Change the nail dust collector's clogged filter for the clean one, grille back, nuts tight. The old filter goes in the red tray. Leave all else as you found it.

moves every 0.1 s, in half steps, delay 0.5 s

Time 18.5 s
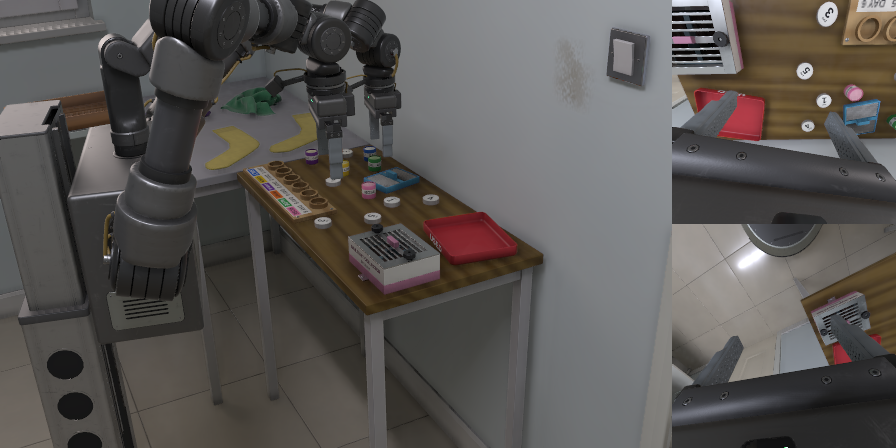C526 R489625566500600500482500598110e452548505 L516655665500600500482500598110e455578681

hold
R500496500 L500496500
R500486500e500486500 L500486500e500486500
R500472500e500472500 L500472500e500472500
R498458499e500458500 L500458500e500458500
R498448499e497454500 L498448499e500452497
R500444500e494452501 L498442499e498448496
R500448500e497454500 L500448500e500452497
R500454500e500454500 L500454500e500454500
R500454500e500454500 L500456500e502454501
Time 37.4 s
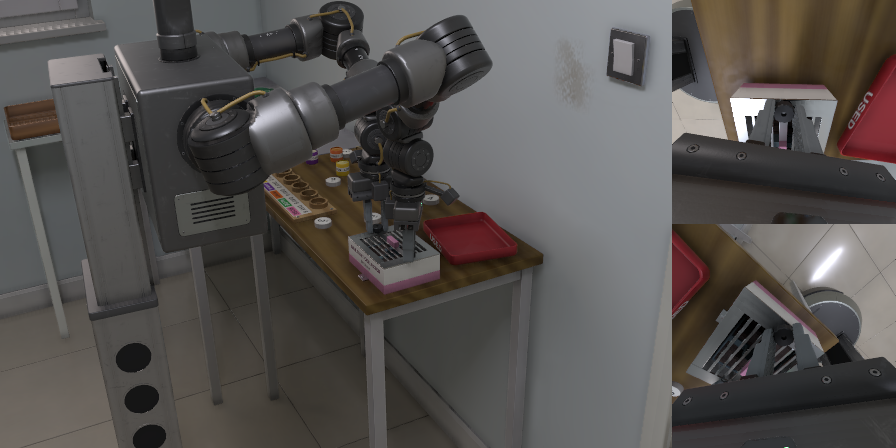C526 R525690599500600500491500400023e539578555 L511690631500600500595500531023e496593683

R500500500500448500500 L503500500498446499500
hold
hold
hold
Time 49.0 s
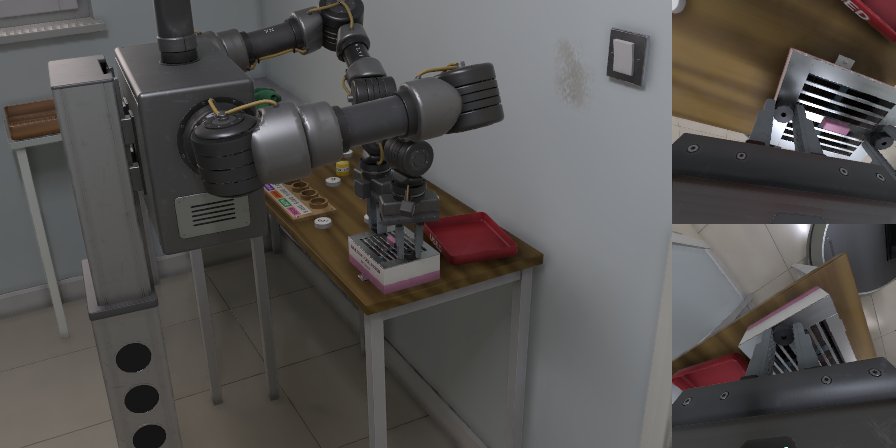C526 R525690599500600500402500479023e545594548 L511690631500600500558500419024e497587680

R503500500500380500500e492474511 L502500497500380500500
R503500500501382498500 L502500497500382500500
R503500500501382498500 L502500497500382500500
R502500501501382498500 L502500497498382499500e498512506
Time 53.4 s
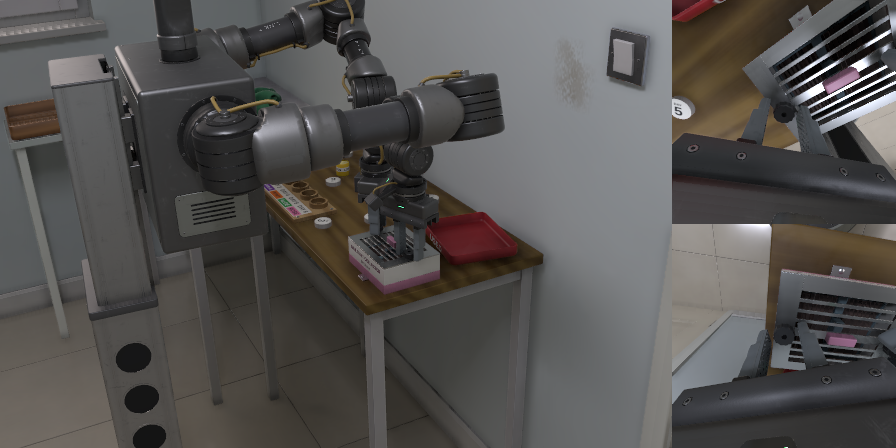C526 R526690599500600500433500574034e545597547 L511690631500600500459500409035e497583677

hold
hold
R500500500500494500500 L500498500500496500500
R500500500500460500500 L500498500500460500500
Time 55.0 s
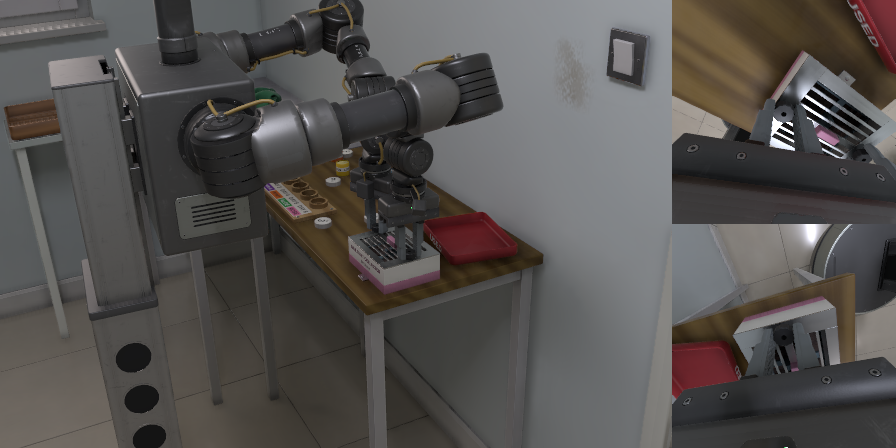C526 R525689599500600500411500455024e544590549 L511690631500600500577500436024e496589681

R502496501500380500500 L501494498500380500500
R502496501500382500500 L501494498500382500500
R502496501500382500500e489472512 L503494500500382500500e499510504
R502494501501382498500 L503494500500382500500
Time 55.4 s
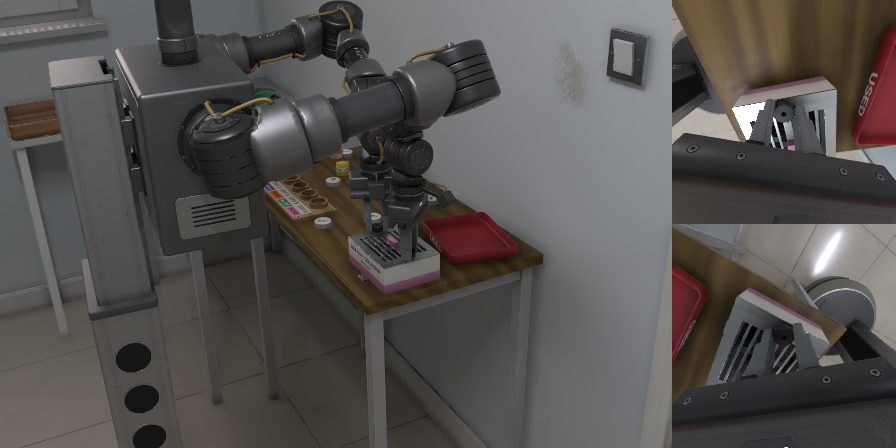C526 R525689599500600500469500405024e543586551 L511690631500600500600500510024e496592682

R502494501503388500500 L503494500501386498500e501486496
R502494501502422501500 L503494500501420498500
R502494501500464500500
hold
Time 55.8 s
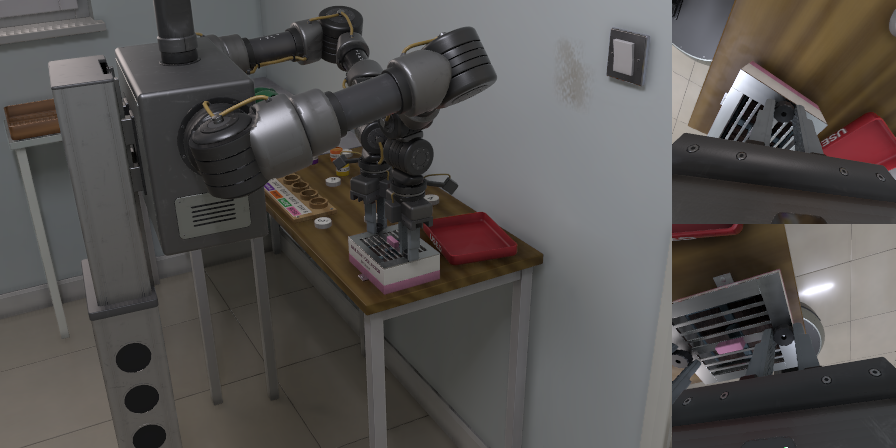C526 R525689599500600499547500412024e541582553 L511689631499600500562500578024e496595683

hold
R500500500500500500500 L500500500500500500500
hold
hold
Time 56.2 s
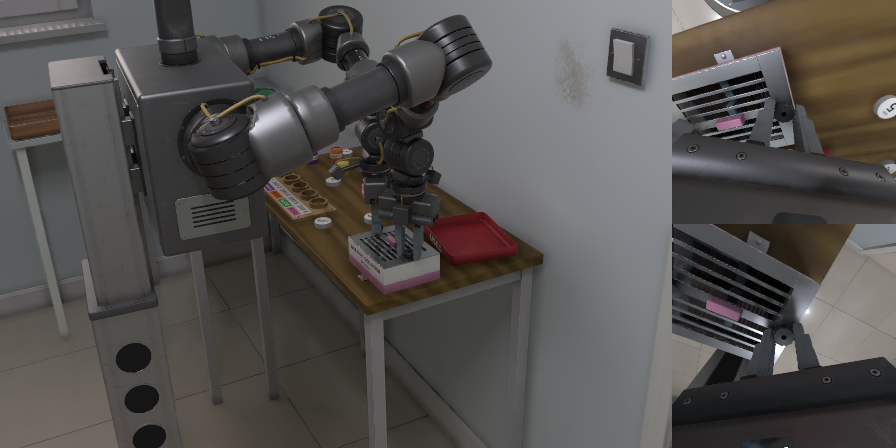C526 R525689599499600500590500457024e539578555 L511689631499600500503500600024e496595683

hold
R500500500500500500511 L500500500500500500511
hold
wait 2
R498500499500502500500 L498500499500502500500
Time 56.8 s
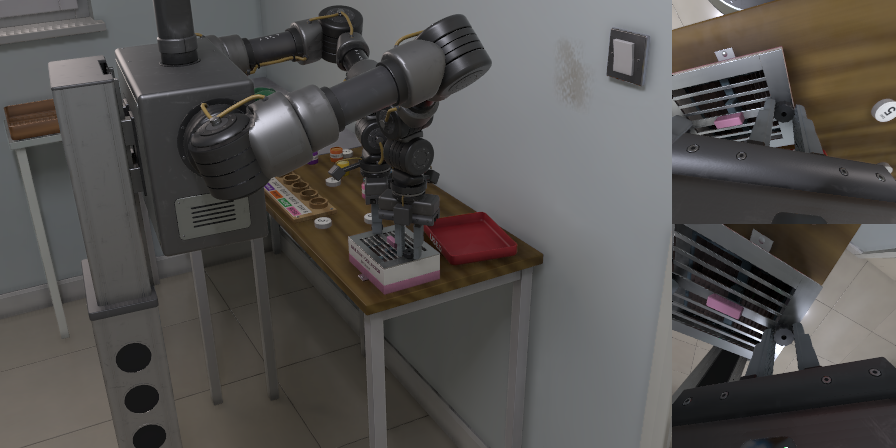C526 R525689599500600499591500459024e539578555 L511689631499600500502500600024e496595683

R500498500501532498500 L500498500498532499500
R500496500501576498500 L503494500498576499500
R500496500500606500500 L503494500500606500500
R500498500500618500500e508518489 L501498498500618500500e503480492
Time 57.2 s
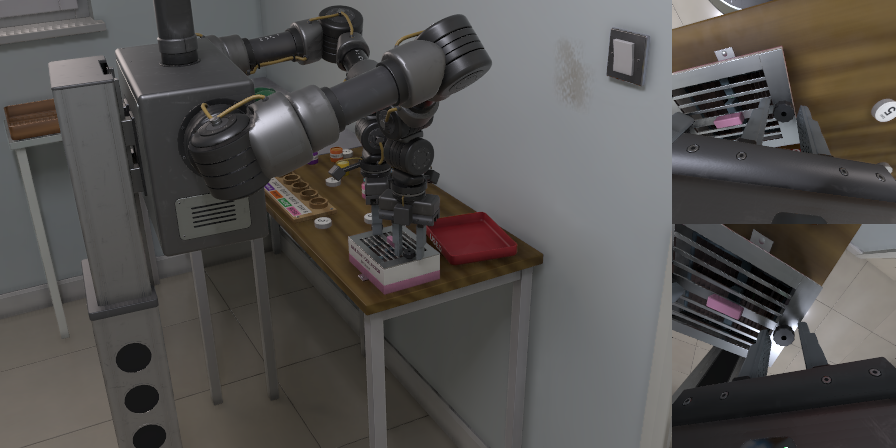C526 R526689599499600500591500459035e539578555 L511690631499600500502500600035e496595683

R500500500500618500500 L500500500500618500500
R500500500500618500500 L500500500500618500500
R500502500500618500500e509522492 L499500502500618500500e500482493
R500500500500618500500 L500500500500618500500
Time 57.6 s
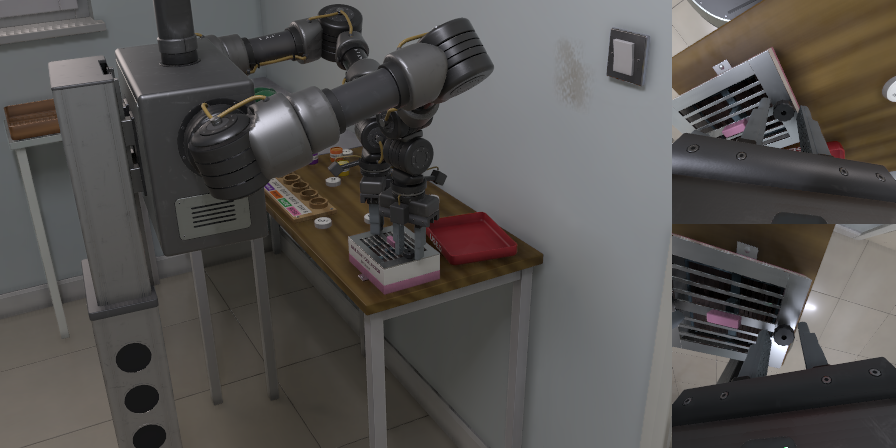C526 R526689599500600500574500433035e540579554 L511689631500600500532500595035e496594684

R500500500500620500500 L500500500500620500500
R500500500500620500500 L498500499500618500500
R500502500500618500500e505520494 L500500500498618499500e500482493
R500502500500618500500 L500500500498618499500
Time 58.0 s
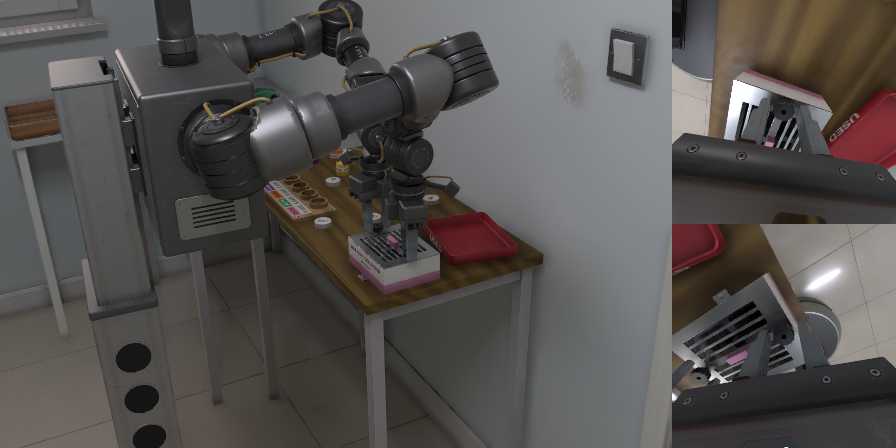C526 R525689599500600500504500400035e542584551 L511689631500600500590500543035e496591682

R500500500500618500500 L500500500500620500500
R498500499499618502500 L500500500500620500500
R500500500499618502500e504518495 L500500500500618500500e501480488
R500502500500618500500 L500500500500616500500
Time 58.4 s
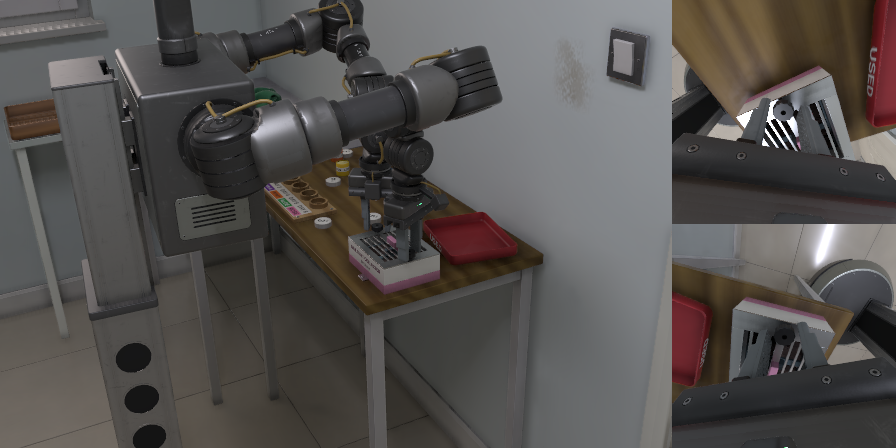C526 R526689599500600500431500428035e543588549 L511689631500600500594500466035e496588680

R500500500500618500500 L499500502500618500500
R498500499500616500500 L500500500500616500500
R500500500500588500500e501512498 L500500500500588500500e501486488
R500500500500546500500 L498500499500546500500
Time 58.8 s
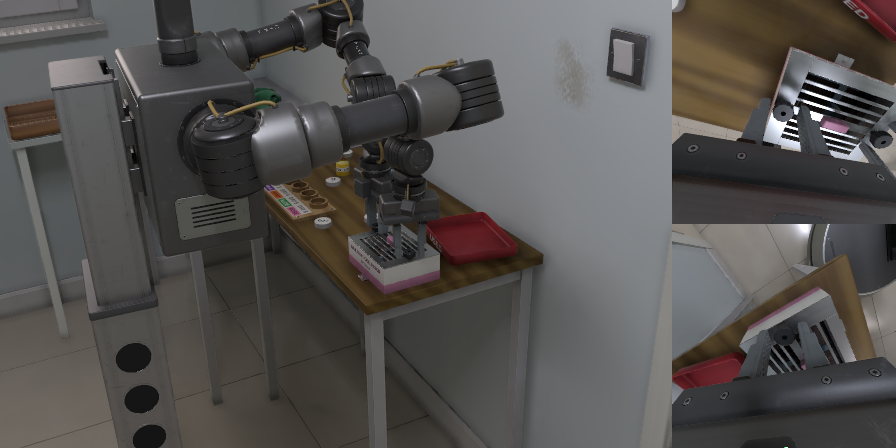C526 R526689599500600500400500498035e544592548 L511689631500600500541500409035e496585679

hold
L500500500
hold
R500500500500500500486 L500500500500498500486
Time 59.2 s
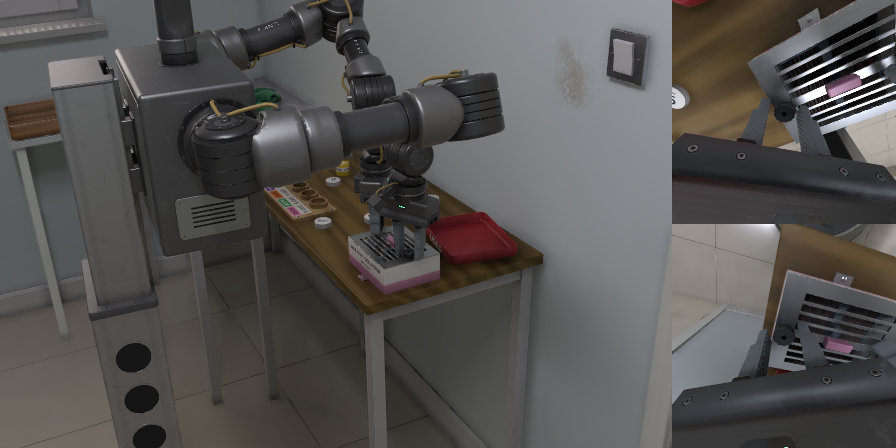C526 R526689599500600500427500569035e545597547 L511689631500600500466500406035e497582677

hold
hold
hold
R500500500500486500500 L500500500500488500500
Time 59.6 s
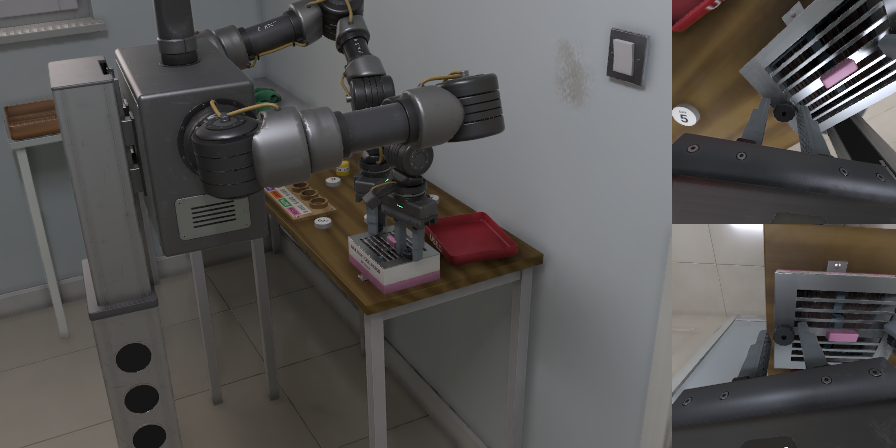C526 R526689599500600500436500577035e545597547 L511689631500600500455500411035e497581676

R500500500500446500500 L500498500500448500500
R500500500500408500500 L500498500500408500500
R500498500500386500500e497476508 L500498500500386500500e498514513
R500498500500382500500 L500498500500382500500
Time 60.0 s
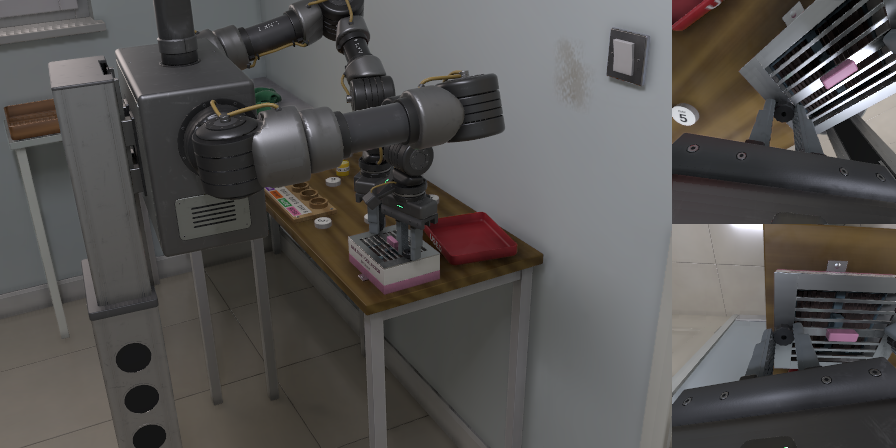C526 R526689599500600500436500577024e545597547 L511689631500600500456500410024e497581676

R501498498500382500500 L500498500500382500500
R501498498500382500500 L500498500500382500500e498512509
R501498498500382500500 L500496500500382500500
R501498498500382500500e493472510 L501496498500382500500
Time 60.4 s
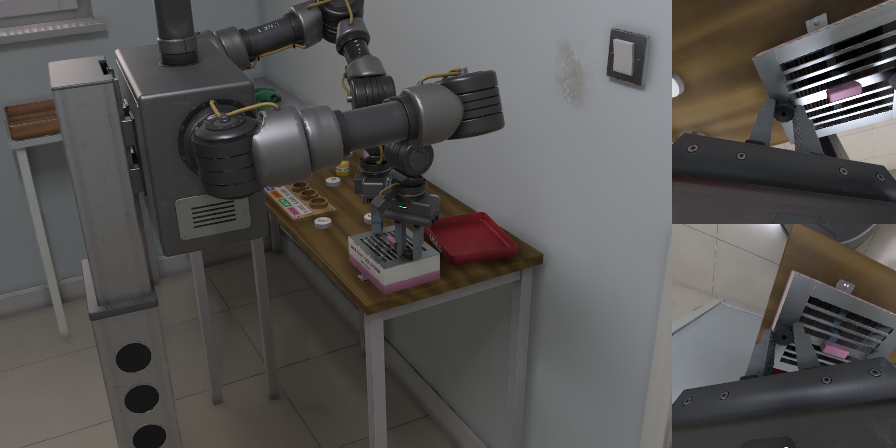C526 R526689599500600500411500545024e545596547 L511689631500600500495500400024e497582677

R501496498500382500500 L501496498500382500500
R501496498501382498500 L501496498500382500500
R501496498501382498500 L501496498500382500500e499510504
R503496500500382500500 L501496498500382500500
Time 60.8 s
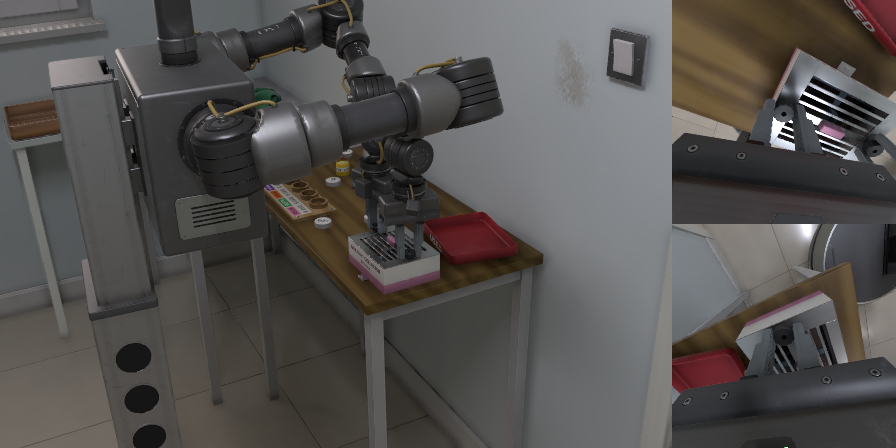C526 R525689599500600500405500468024e544592548 L511689631500600500568500426024e496586679

R503496500500382500500e489472514 L501494498500382500500
R503496500500380500500 L501494498500380500500
R503496500501380498500 L501494498500380500500
R502494501501382498500 L503494500500380500500e499510502
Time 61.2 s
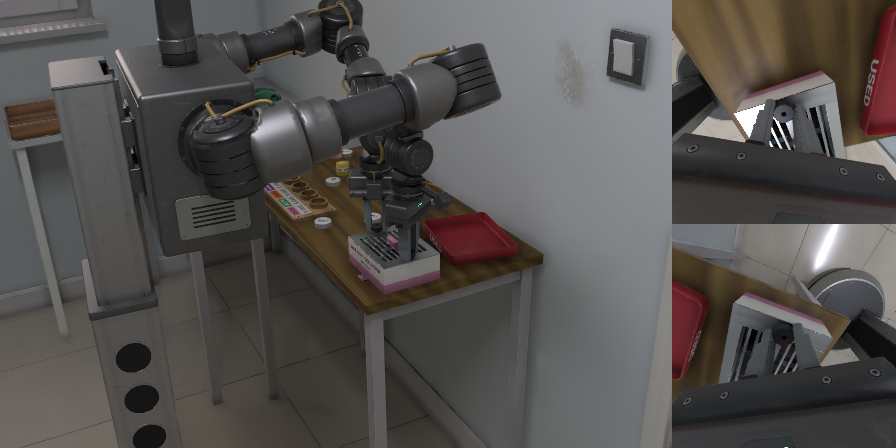C526 R525689599500600500457500410024e543588550 L511689631500600500600500496024e496589681

R502494501501382498500e488472513 L503494500500382500500
R502494501501394498500 L503494500500394500500
R502494501500434500500 L503494500501436498500
L503494500501472498500
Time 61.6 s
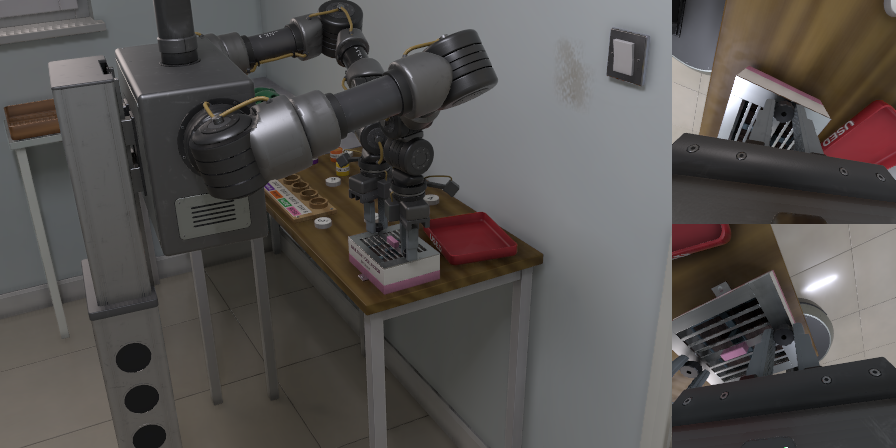C526 R525689599499600499534500406024e541583552 L511689631500600500573500569024e496592682

hold
hold
R500500500500500500500 L500500500500500500500
hold
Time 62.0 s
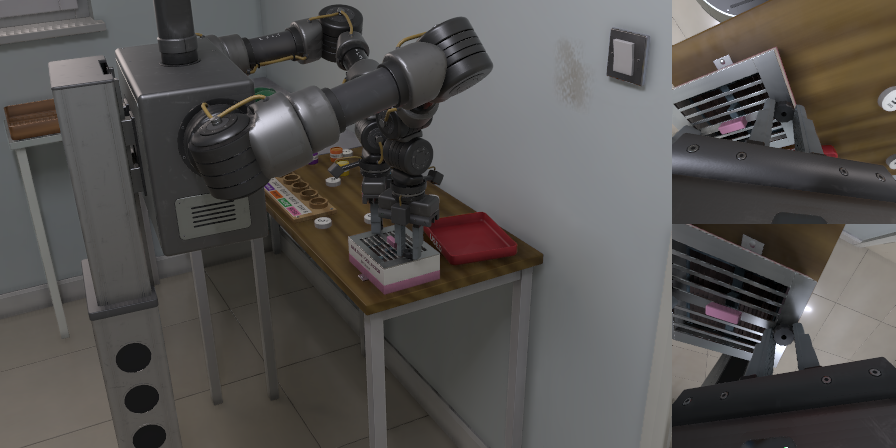C526 R525689599500600500588500453024e539579554 L511689631499600500508500600024e496594683

hold
hold
hold
R500500500500500500511 L500500500500500500511
hold
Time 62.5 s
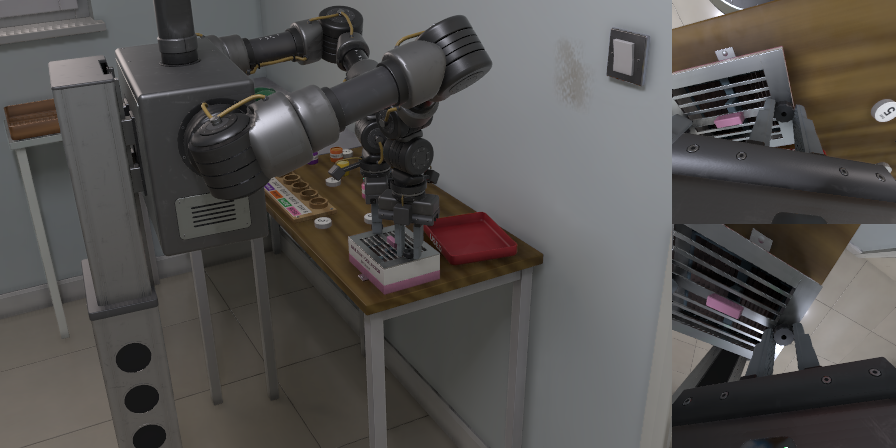C526 R525689599500600499591500459024e539579555 L511689631500600500501500600024e496595683

hold
hold
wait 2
R500498500501526498500 L500498500500526500500
R500496500501568498500 L501496498498568499500
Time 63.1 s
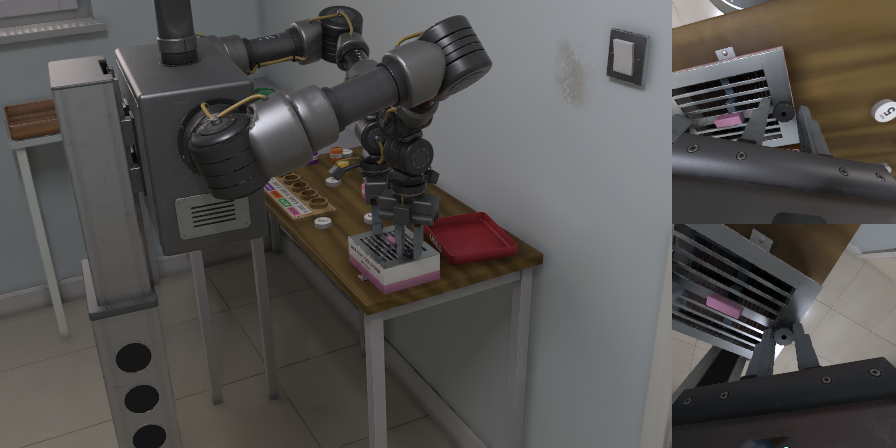C526 R525689599500600499591500459026e539579555 L511689631500600500501500600035e496595683

R500496500501602498500 L503494500498602499500
R500498500500616500500e510518487 L503496500500616500500e502480494
R502500501500618500500 L500498500500618500500
R500500500500618500500 L500500500500618500500
R500500500500618500500e508520489 L500500500500618500500e502482494
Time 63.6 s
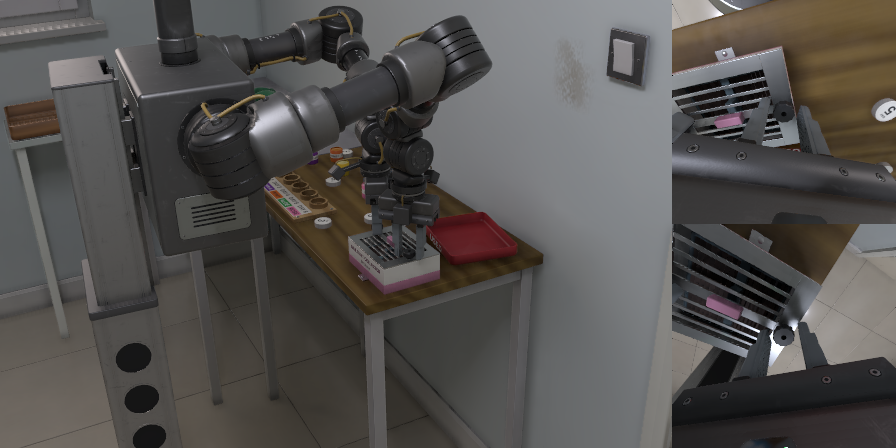C526 R525689599500600499589500454035e539579555 L511689631500600500506500600035e496595683

R500500500500618500500 L500500500501618498500
R500502500500618500500 L500500500500620500500
R498502499500618500500e506522492 L498502499500618500500e502484491
R500500500500618500500 L500502500500618500500
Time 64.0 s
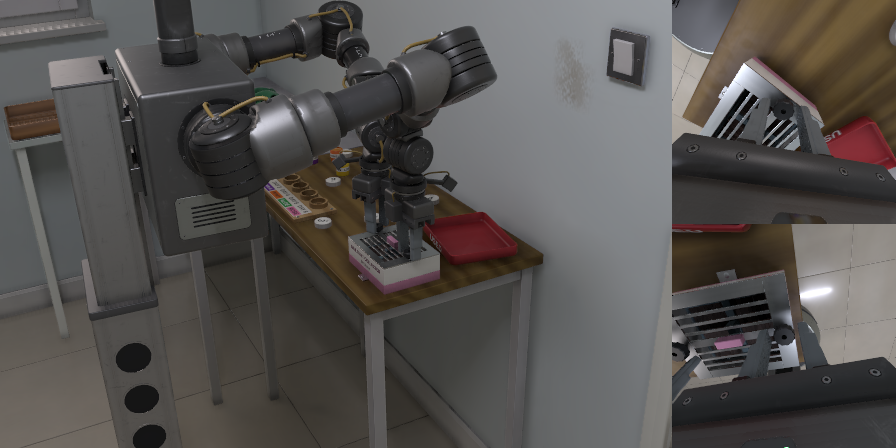C526 R526689599500600500536500407035e541582552 L511689631500600500571500571035e496592683

R500500500500618500500 L500500500500618500500
R500500500500618500500 L500500500500618500500e502482491
R500500500500618500500 L500500500500618500500
R500500500500620500500e502516497 L500500500500620500500
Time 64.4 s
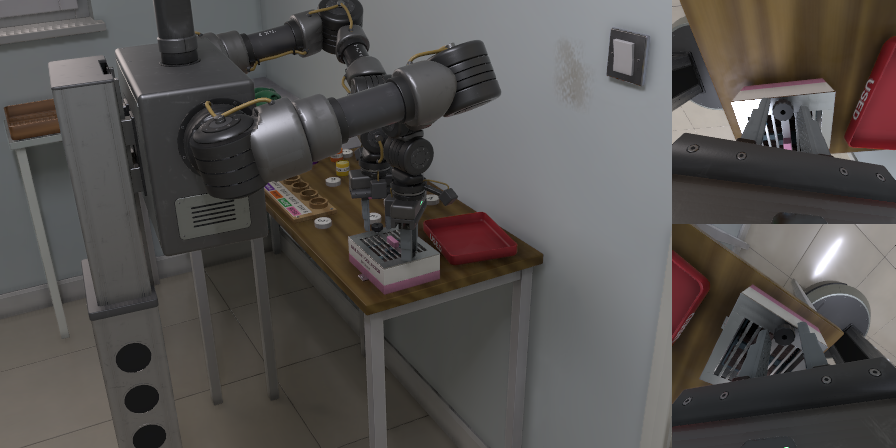C526 R526689599500600500459500409035e543587550 L511689631500600500600500499035e496589681

R498502499500618500500 L498500499500618500500
R500500500500618500500 L499500502500618500500
R500500500500618500500 L500500500500618500500e501484488
R500500500500594500500 L500500500500594500500
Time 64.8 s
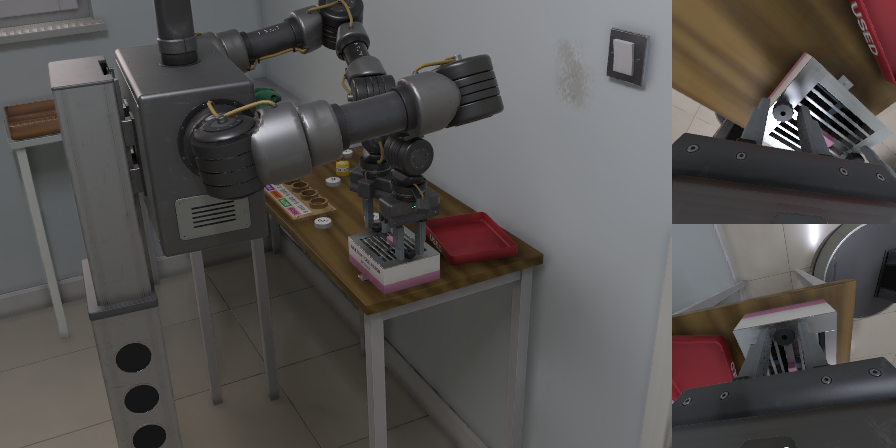C526 R526689599500600500406500465035e544592548 L511689631500600500570500428035e496586679

R500500500500552500500 L498500499500552500500
hold
L500500500
L502500501500500500500
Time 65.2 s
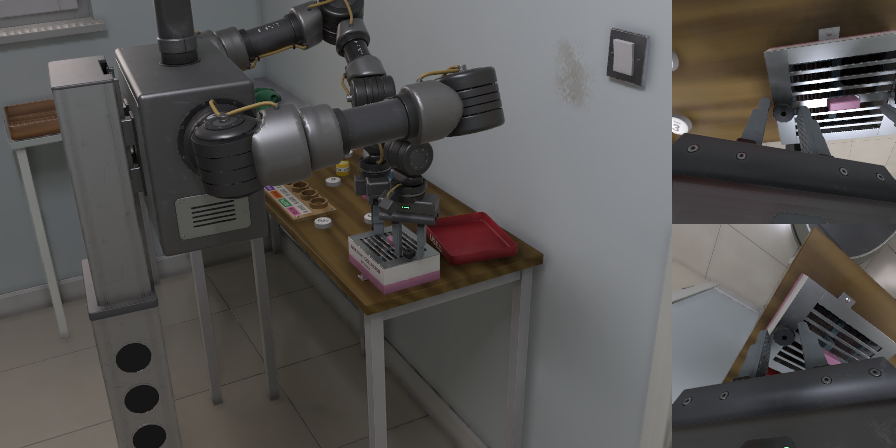C526 R526689599500600500410500543035e545595547 L511689631500600500497500400035e497583677

hold
hold
R498500499500500500486 L498500499500500500486
hold
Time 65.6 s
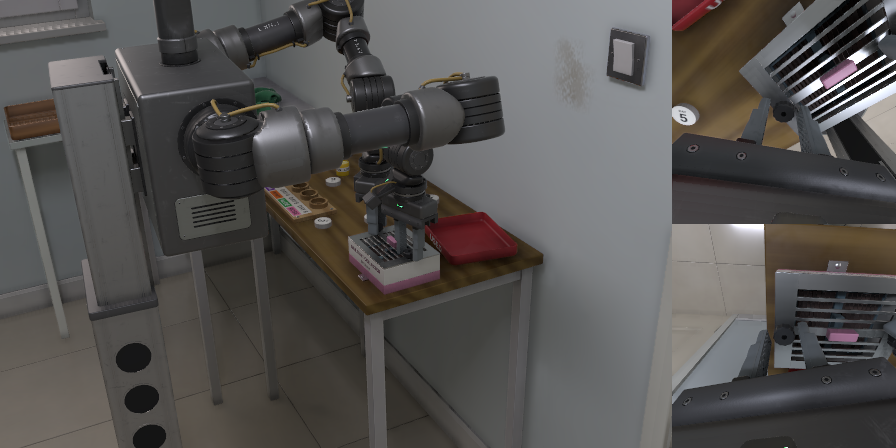C526 R526689599500600500436500577035e545598546 L511689631500600500455500410035e497581676

R500500500
hold
hold
hold
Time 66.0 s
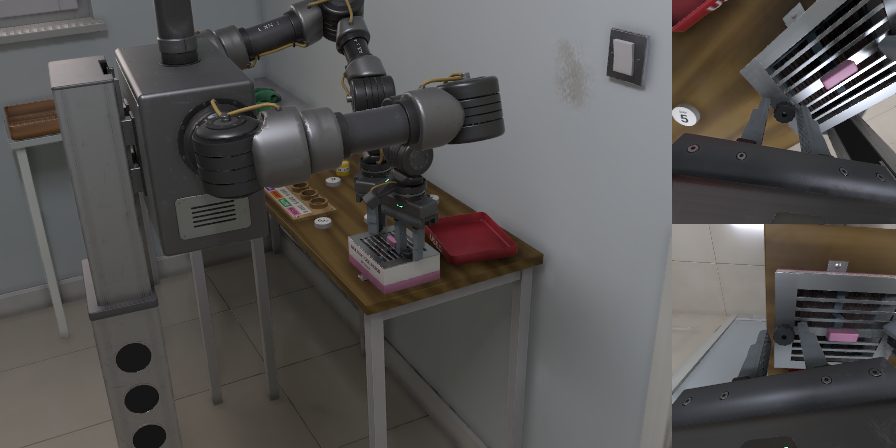C526 R526689599500600500436500576035e545598546 L511689631500600500455500411035e497581676

R500500500500494500500 L500498500500492500500
R500500500500456500500 L500498500500456500500
R500500500500414500500e496480505 L500498500500414500500e500510507
R500498500500390500500 L500498500500390500500
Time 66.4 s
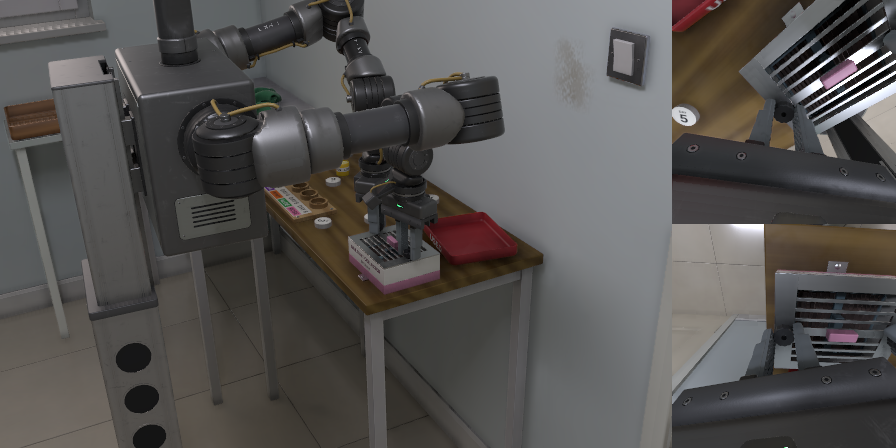C526 R525689599500600500436500576023e545598546 L511689631500600500455500411024e497581676

R500498500500384500500 L500498500500384500500e498510513
R500498500500380500500 L500498500500382500500
R500500500500380500500e495474506 L500498500500380500500
R500498500500382500500 L500500500500380500500
R500498500500382500500 L500500500500382500500e498510509
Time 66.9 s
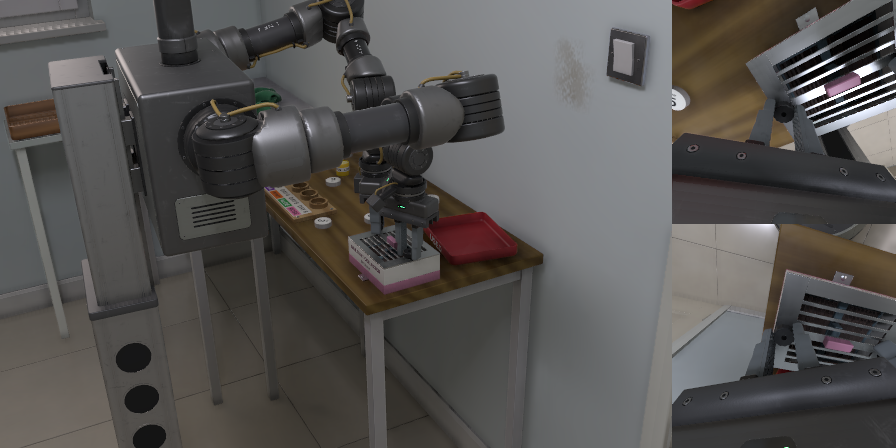C526 R526689599500600500417500556023e545596547 L511689631500600500481500402024e497582677

R500498500500382500500 L500498500500384500500
R500500500500382500500 L501498498500382500500
R500500500500382500500 L500500497500380500500
R500498500500382500500e492474511 L501500498500382500500e500514507
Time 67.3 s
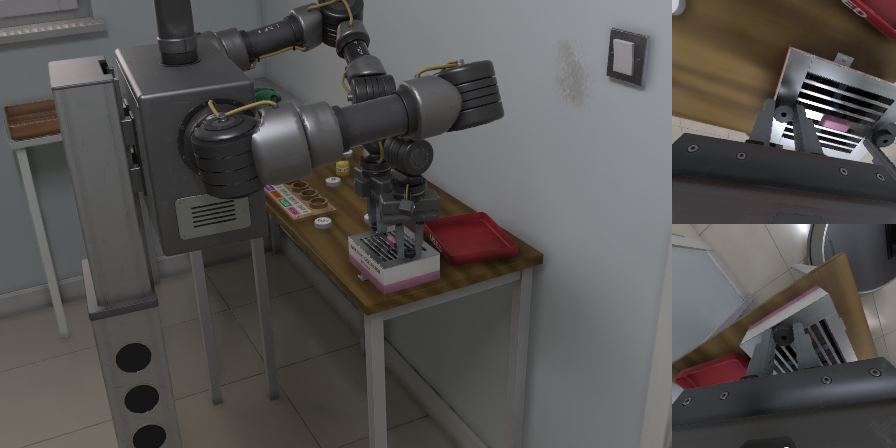C526 R526689599500600500402500481023e544592548 L511689631500600500557500418024e496585679

R500498500500380500500 L501498498500382500500
R500498500500382500500 L501498498500382500500
R500498500500382500500e491476508 L501498498501382498500
R501498498502382501500 L501498498500382500500e498514506
